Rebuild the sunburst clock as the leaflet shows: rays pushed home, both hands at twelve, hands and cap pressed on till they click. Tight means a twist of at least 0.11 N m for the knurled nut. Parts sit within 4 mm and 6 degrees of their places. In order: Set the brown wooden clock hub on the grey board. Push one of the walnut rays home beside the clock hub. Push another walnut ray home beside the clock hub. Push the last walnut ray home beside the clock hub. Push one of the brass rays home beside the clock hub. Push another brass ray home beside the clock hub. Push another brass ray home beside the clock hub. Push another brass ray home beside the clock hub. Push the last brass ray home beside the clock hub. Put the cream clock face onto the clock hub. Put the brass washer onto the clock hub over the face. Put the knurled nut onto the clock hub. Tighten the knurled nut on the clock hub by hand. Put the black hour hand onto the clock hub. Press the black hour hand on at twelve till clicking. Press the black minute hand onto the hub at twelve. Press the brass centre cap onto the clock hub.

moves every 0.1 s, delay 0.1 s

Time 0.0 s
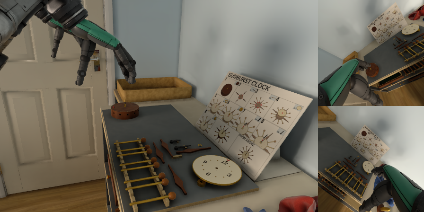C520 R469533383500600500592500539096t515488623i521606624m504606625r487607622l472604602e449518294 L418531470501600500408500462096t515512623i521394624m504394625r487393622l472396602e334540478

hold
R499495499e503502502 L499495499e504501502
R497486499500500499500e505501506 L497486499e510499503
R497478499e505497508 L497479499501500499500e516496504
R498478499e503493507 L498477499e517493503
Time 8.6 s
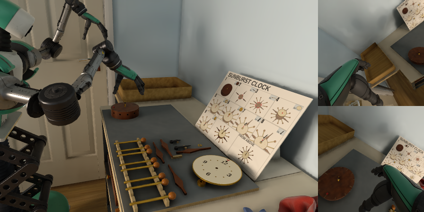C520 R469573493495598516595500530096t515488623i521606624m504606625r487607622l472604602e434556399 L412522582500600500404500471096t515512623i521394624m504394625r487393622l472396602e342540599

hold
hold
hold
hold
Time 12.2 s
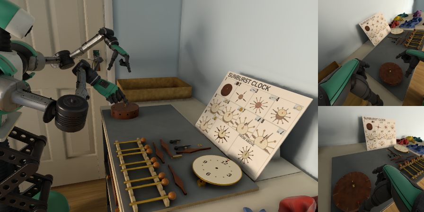C520 R454592507523587544588500453072t515488623i515605624m506544574r490540567l479539560e433572417 L455564547487592464404498529072t515512623i516395624m506456574r490460567l479461560e366559590

R499515500 L540542470490515502500
L534544474492513501500
R500501500 L525547481494509501500
L513547489
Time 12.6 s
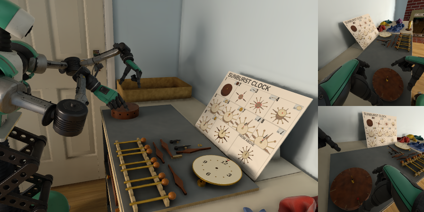C520 R454596507523587544589500453072t515488623i515605624m506544574r490540567l479539560e433574416 L468579537478587457411499545072t515512623i516395624m506456574r490460567l479461560e378564581

L505543496e498515496
L501532500500500499500
L500519500
L499509500
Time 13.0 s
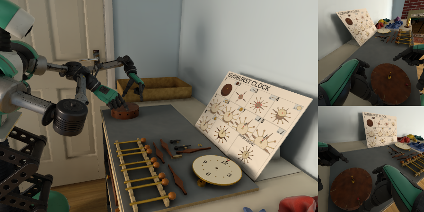C520 R454596507523587544589500454072t515488623i515605624m506544574r490540567l479539560e433574416 L470595535476587456412500547072t515512623i516395624m506456574r490460567l479461560e379570578

hold
L500499500
hold
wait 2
R500505500 L499505499
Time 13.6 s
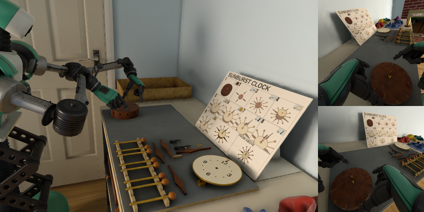C520 R454596507523587544589500454072t515488623i515605624m506544574r490540567l479539560e433574416 L470596535477587456412500547072t515512623i516395624m506456574r490460567l479461560e379571578

R501510500 L498511497
R501514500 L498515496
R501514501e499503498 L498515496
R501513502e499502499 L498513496
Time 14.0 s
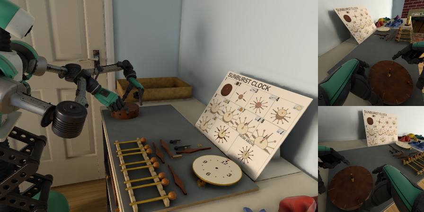C520 R454601507523587544589500454072t515488623i515605624m506544574r490540567l479539560e432575416 L469600534477587456412500547072t515512623i516395624m506456574r490460567l479461560e378573577

R501509503e499502500 L498511497
R500505502e499502500 L499506498
R500502500e500501500
hold
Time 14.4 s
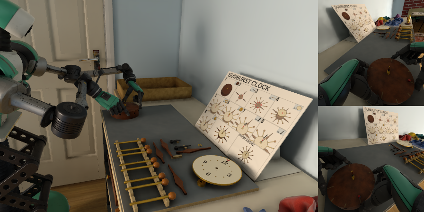C520 R455604508523587544589500454072t515488623i515605624m506544574r490540567l479539560e432576416 L469604533477587456412500547072t515513623i516395624m506456574r490460567l479461560e377575577

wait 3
R500499500
hold
hold
R499499500t500505502i500490502 Li499505501
Rt500511501i500484500 Li499511501
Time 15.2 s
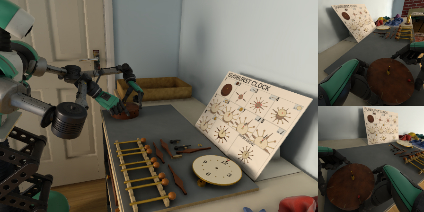C520 R455604508523587544589500454072t515488623i515605624m506544574r490540567l479539560e432576416 L469604533477587456412500547072t515513623i516395624m506456574r490460567l479461560e377575577

Rt500511501i500484497 Li499511501
Rt500507501i500496500 Lt500498501i500505501
R500499501t502506502i501496503m500500499r500500499l500500499 Lt500489503i501506502m500500499r500500498l500500499
Rt502513503i501491504m500500497r500500497l500500497 Lt501482504i502512503m500500497r500500497l500500497
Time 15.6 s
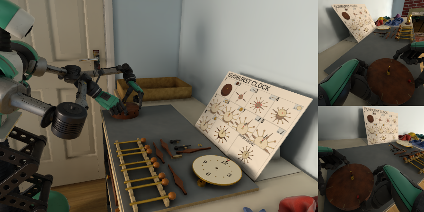C520 R455604508523587544589500453058t514496624i514592623m506544574r490540567l479539560e432576416 L469604533477587456411500546070t515514622i514402625m506456574r490460567l479461560e377575577

Rt503517503i502483503 Lt501479505i502517503l501500497
Rm500500497r500500497 Lt503483504i502518503m500500497r500500497
R501500501501499500500t505515501i502483500m500500497r500500497l501500498 L499500497500499500500t505484504i502519501m500500497r500500497l501499498
R502500500501497500500i502484500m500500497l501501498 L498500497500498500500t508486503m500500497l500500498
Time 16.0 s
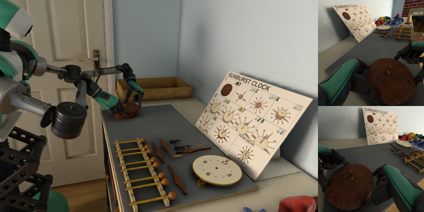C520 R454604508523587544588500453052t511500626i514591626m506544571r490540564l479540557e432576416 L469604533477587456411500546059t510505625i514405626m506456571r490460564l479461557e377575577

R504500499501495500500t507513501m500500497r500500497l500501498 L497500497499495500500m500500497r500500497l500500498
R507500498500492500500t508515501i502487500m500500497r500500497l500500498 L496500496499492500500t510484503i502515501m500500497r500500497l500500498
R509500496500490500500 L495500494499490500500
R510499494501488500500m500500497r500500497l500500498 L494500492500488500500i502513501m500500497r500499497l500499498
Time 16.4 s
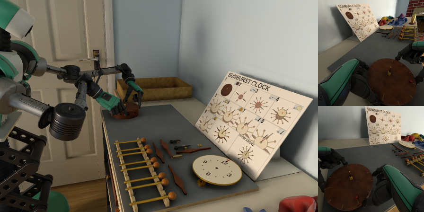C520 R456604507520587545591500459048t511502625i514586626m506544567r491540560l479540554e431575412 L469604534480587455408500540059t509507624i514408626m506456567r490460560l479460554e375576579

R512500493501485500500 L494500491500485500500
R514500493501483500500t508515500m500500497r499501498l500501498 L493500490500483500500t512483504i502514501m500500497l500499498
R515500493501481500500e495489470 L492500490499481500500m500499498r499499498
R515500493501480500500 L492500489499480500500
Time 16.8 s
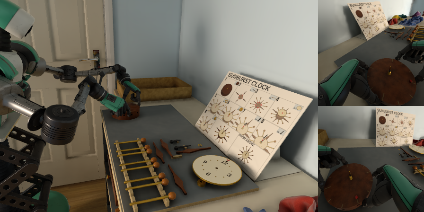C520 R460604503510587548598500478047t512503625i514586626m506544564r490540558l479540552e430573401 L467604532489587452402500522059t510506624i513408626m506456564r491459557l479459552e368576583

R515500494501480500500t509514501i501488500m500501499r500501499l500501499 L492500487499480500500
R515500495501480500500t509515500i502486499 L493500486499480500500t511484503i501514501r500498499l500499499
R515500496501480500500 L493500485499480500500e492500504
R514500497501480500500r500502499 L493500485499480499500e495501502
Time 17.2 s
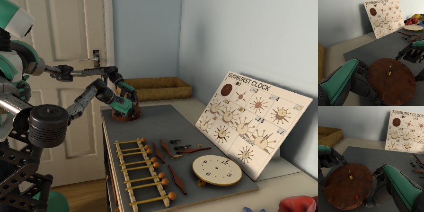C520 R465604500497587549600500505045t512505625i513585626m506545563r490541557l478542551e427569390 L464604529503587451400500495059t511506624i513408626m506455563r490458556l478459551e362577587

R513499498501480501500t503513500i503487499 L493500484499480499500
R513499499501480501500t503513499i503488497 L494500483499480500500
R513499500502480500500t502513499i503488495 L495500482499480500500
R512500501502480500500 L495500482499480500500
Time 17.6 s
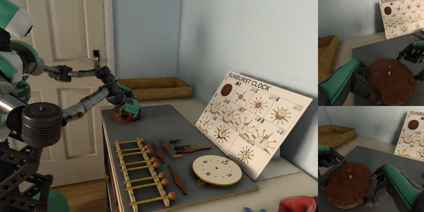C520 R471604497484587546595501532039t512509625i513582625m506545562r490543556l478542551e426566386 L462604525516587453405500468060t511506624i512408626m506455563r490457556l478458550e360578587

R511499502501480500500 L495499481499480499500t513484503
R510498502501480500500 L496499481500480499500
R509498503501480500500t506509500i503490498e507500514 L497499480500480499500
R508499504501479501500e508501518 L498499480499480500500e523510480
